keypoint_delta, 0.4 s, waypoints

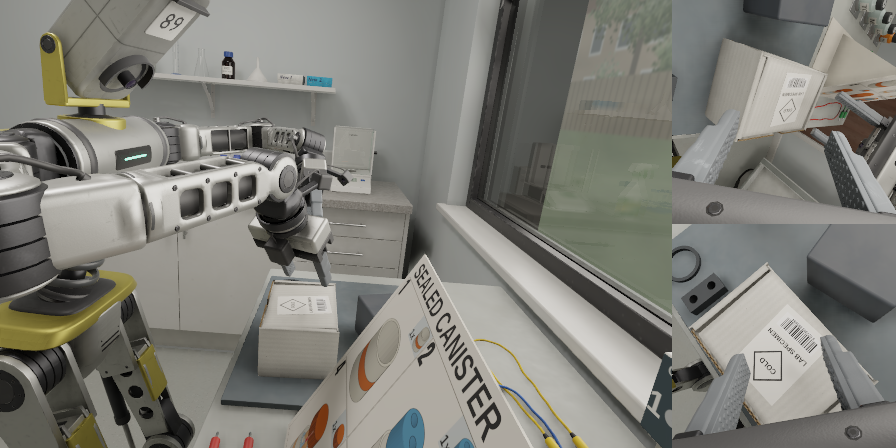R -27 260 619, 26 83 50, 89 0 -45, 58. L -26 223 785, 14 67 -73, 12 -74 -66, 70. Base. Camera 424, 2 27 96, 100 -8 0

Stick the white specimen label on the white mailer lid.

R464458475488501505509501495 L500500500 B500500500
